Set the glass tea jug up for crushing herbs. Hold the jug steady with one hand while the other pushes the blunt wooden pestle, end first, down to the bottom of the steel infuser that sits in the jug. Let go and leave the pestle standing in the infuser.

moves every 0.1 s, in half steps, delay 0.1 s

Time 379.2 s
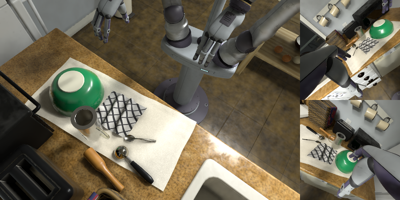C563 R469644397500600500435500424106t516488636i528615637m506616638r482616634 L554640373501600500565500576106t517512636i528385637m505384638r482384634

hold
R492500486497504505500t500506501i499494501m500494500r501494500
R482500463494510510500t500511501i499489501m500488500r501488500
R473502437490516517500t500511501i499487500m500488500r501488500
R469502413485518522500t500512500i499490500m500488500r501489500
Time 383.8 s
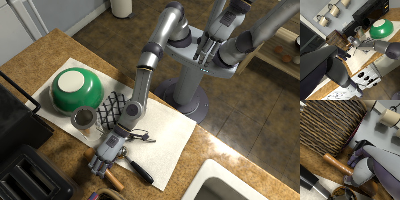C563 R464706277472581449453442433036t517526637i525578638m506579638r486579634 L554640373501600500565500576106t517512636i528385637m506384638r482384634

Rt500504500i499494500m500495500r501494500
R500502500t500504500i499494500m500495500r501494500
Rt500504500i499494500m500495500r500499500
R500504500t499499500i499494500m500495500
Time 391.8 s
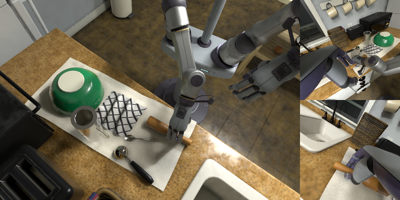C563 R537706312504596472453478415017t517534637i524567638m506568638r487569634 L574635335479593529570493571047t517480637i525417638m506417638r485416634

Ri498480492r500495498
R500496500r500495498
R498486501
R496470501
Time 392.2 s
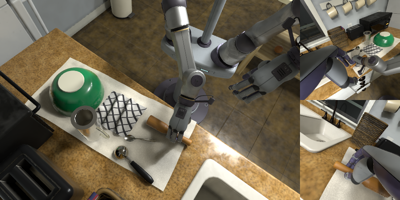C563 R537706312504596472453478415016t517534637i524567638m506567638r487568633 L574635335479593529570493571047t517480637i525417638m505417638r485416634

R497446503499502502500
R494426508
R476412512500506494500
R453408519504512482500
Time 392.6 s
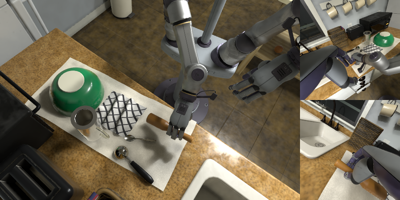C563 R536696313504596472453477415016t518535637i524567638m506566638r487567633 L574635335479593529570493571047t517480637i525417638m505417638r485416634

R442418522503516472500
R440432522500516469500
R439442520500514467500t501533486i498479492r500497499
R443448519497514466500 L496500499
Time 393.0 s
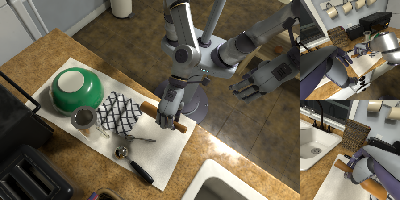C563 R524676318521593471439489421016t518535637i524567638m505566638r487567633 L574635335479593529570493571047t517480637i525417638m505417638r485416634

R449448518495512464500 L474508503500500506500
R451448517492510463500 L448516505502502514500
R457450516491508465500 L424526512504502522500
R457452511487506466500 L405534517505500528500
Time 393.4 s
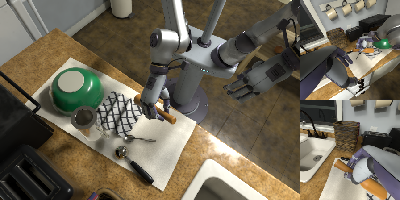C563 R514665321543583464432503427016t517535637i524567638m506566638r487567633 L566637335473591530571498570047t517480637i525417638m505417638r485416634

R462452506485506465500 L400536520508496531500
R463454501483504465500 L400538514511492532500
R460452498479504468500 L399538502513488532500
R457452493476504471500 L399538485514484529500
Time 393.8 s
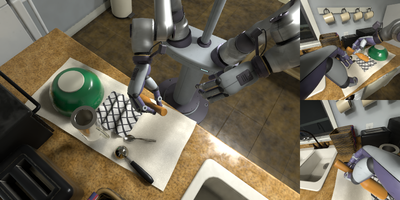C563 R506654321560564452431511428016t517535637i524567638m505566638r487568633 L544645339453581535568508573047t517480637i525417638m506417638r485416634

R454452489474506472500 L403536468513482526500
R449452488473508474500 L405534455512482524500
R444454490473510476500t501533486 L411534445512484522500
R437456488472510479500 L415536437511484520500
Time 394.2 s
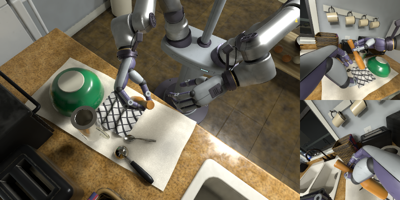C563 R496642319568540439430511429016t517535637i524566638m506566638r487568633 L522652332436568536557512581047t517480637i525417638m505417638r485416634

R428458486470514481500 L416540433511484518500
R424458487470516481500 L420542432510484516500
R419462492471518483500 L424548433510484516500
R412466496471522485500 L427552434510484516500
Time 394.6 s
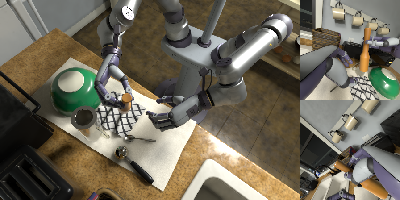C563 R482633316566518427425507434016t517535637i524566638m505566638r487568633 L506659320425558533548511587047t517480637i525417638m505417638r485416634

R407468502473524484500 L428560438510484516500
R406472504473524484500 L430566446508486514500
R399476510474526486500 L427572457507488513500
R400488514478526487500 L426572470507488511500
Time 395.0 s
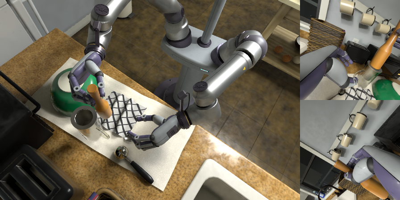C563 R462625315553495415415503447016t517535637i524566638m505566638r487568633 L490672307417547529537509592047t517480637i525417638m505417638r485416634

R431514514485518491500t500532486m500489494 L433558491504492507500
R463534508490512494500 L448542505
R485526504 L469520508
hold
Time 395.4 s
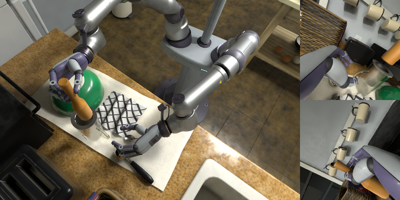C563 R446628318539481410408503460016t516534636i524566638m506566637r487568633 L475685304413542526532507594047t517480637i525417638m505417638r485416634

hold
hold
R500502500502500501500 L487508505t500497500i500504500m500503500r500503500
R499502498503500505500 L474516511500498500500t500495500i499506500m500505500r500505500
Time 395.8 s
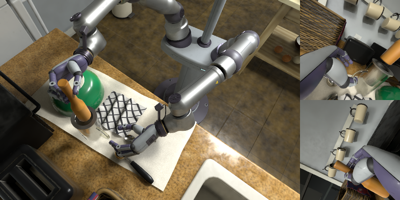C563 R446628318539481410408503460016t516534636i524566638m506566637r487568633 L475685304413542526532507595047t517480637i525417638m506417638r485416634

R499502498504500507500 L465522515i499506500m500505500r500505500
R499502498503500505500 L462520514500498500500t500496500i499506500m500505500r500505500
R500502500503502505500 L468516511t500496500i499506500m500505500r500505500
R502502499503502503500 L479510506i499506500m500505500r500505500
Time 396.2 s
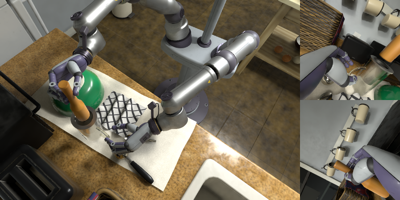C563 R445629317539485409408501460016t516534636i524566638m506566637r487568633 L468689307413542525531507595036t517476637i525424638m506422638r486422634

R502500499502500501500 L488506503t500496500i499506500m500505500r500505500
Lt499496500i499506500m500505500r500505500
R500500500 Lt499496500i499506500m500505500r500505500
Lt500496500i499506500m500505500r500505500
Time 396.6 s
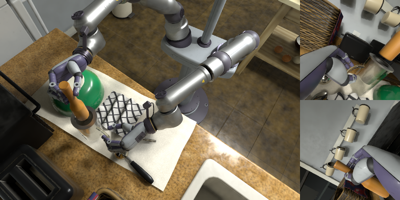C563 R445629317539487409408500460016t516534636i524566638m505566637r487568633 L465690308413542525531507595024t517471637i524432638m506429638r486429634

Lt500495500i500501500m500505500r500505500
Rt502533487m500490496r500497499 Lt500495500m500505500r500505500
Lt500495500m500505500r500505500
Lt500495500m500505500r500505500
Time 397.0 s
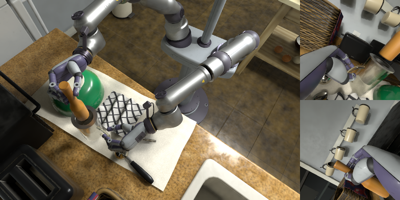C563 R445629317539487409408500460016t516534637i524566638m505566637r487568633 L465690308413542525530507595014t517465637i524434638m506435638r487435634

Lt500495500m500503500r500505500
Lt500495500m500499500r500505500
Lt500495499i500505499m500503499
Lt502483494i499512496m500508497
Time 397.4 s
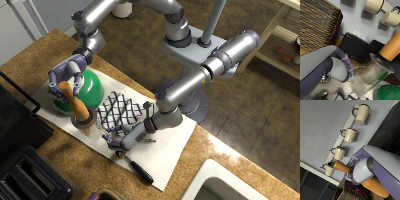C563 R445629317539487409408500460016t516534637i524566638m505566637r487568633 L465690308413542525530507595009t517461637i524434638m505437639r488441634

Lt503473487i499518492m500513494
R501508502 Lt504469485i499518492m500513493r500501500
R501518502 Lt504469485i499518492m500514493r500506497
R501526502
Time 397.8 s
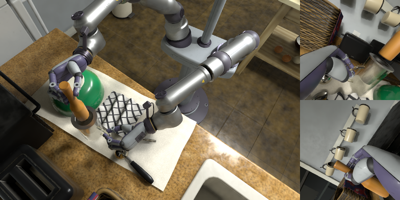C563 R446631318539487409408500461016t516534637i524566638m505566637r487568633 L465690308413542525531507595003t517459636i523438637m506439638r488442634

R501534502
R500542500 Lr500502499
R502552499
R500558500
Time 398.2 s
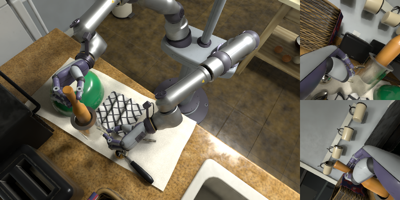C563 R446639318539487409408500461016t516534637i524566638m506566637r487568633 L465690308413542525530507595003t517459636i523438637m505439638r488445632

R498556501
R498556501
R502554499
R502546499
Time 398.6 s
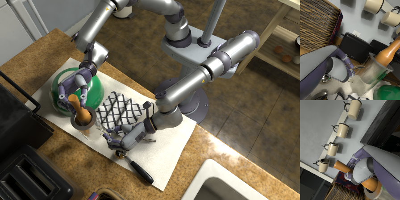C563 R445650318539487409408500461016t516534637i524566638m506566637r487568633 L465690308413542525530507595003t517459636i523438637m506439638r488445632

R500536500
R500526500
R500516500
R500508500
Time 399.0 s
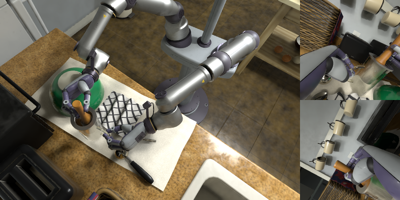C563 R446658318539487409408500461016t516534637i524566638m506566637r487568633 L465690308413542525530507595003t517459636i523439637m505439638r488445632

hold
hold
R500504500t501517495i499489496m500495498r500499500 Lt501484494i499509497m500507497r500501500
R500502500t499500500i500499500m500499500r500501500 Lt500499500i500499500m500501500r500501500
R500500500t500499500i500501500m500501500 Lt500501500m500499500r500499500
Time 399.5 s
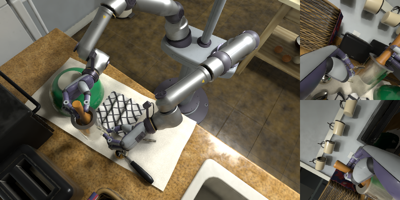C563 R445658318539487409408500461017t517533637i524566638m505567638r487568633 L465690308413542525530507595005t517460636i523438637m505438639r488444633

Rt500499500i500502500m500502500r500502500 Lt500501500i500498500m500498500r500498500
R500498500t500499500i500502500m500503500r500502500 Lt500501499i500498499m500498499r500497500
Rt500498500i500503500m500503500r500503500 Lt500502500i500497500m500497500r500496500
R500494500t500493500i501509500m500508500r499508500 Lt500508500i501491501m500491500r499488500
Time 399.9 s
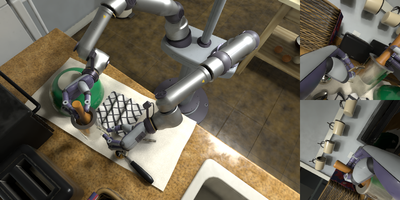C563 R445658318539487409408500460022t517531637i524569638m505570638r486571633 L465690308413542525530507595010t517462636i524435637m506436638r488442633

R501490502t500489500i501513500m500513500r499512500 L502500499t500514500i501486501m500487500r499483501
R497490511t500486500i502516500m500515500r499516500 L510496497t500517500i502482500m500484499r498480501
R491492521m500511500 L521490494t500516500i502484500m500486499r498480501
R486490533m500506500r499506500 L533484491i501491500m500489499r499488500
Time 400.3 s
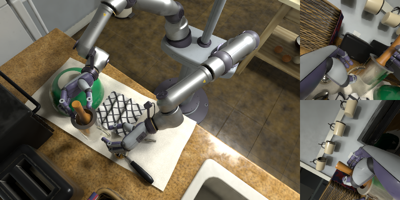C563 R445656320539487409408500461052t516517637i526586638m505585638r485587633 L467689307413542525530507595045t517479636i525417638m506419638r486420634

R482486542 L544478488m500494500r499493500
R478478551m500501500 L554470486500500500500
R474472559 L559464482
R474462559 L558454485
